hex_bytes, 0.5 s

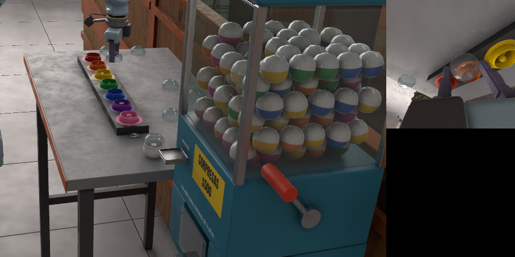R -189 639 1833, 0 100 0, -10 0 -100, 49. Base. Camera 703, 3 43 90, 100 -8 0

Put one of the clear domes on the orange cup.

5F689B7FC800800800595800800800
